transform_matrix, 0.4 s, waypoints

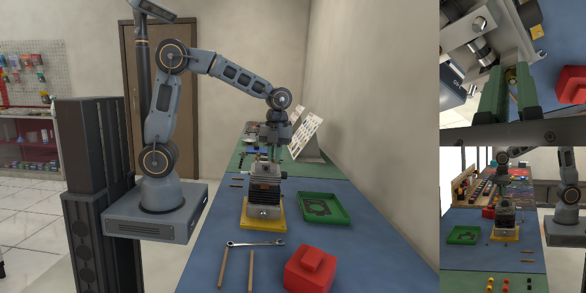R 431 61 230, 0 -1 -100, 96 -27 0, 12. Base. Camera 382 -715 456, -16 96 -25, 99 17 1
matrix: 0.268 0.963 -0.001 0.431 0.963 -0.268 -0.006 0.061 -0.006 0.000 -1.000 0.230; gripper: 0.012
base: 0.000 0.000 0.000

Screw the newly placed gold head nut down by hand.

matrix: 0.942 0.335 0.005 0.432 0.335 -0.942 -0.006 0.062 0.002 0.007 -1.000 0.229; gripper: 0.000
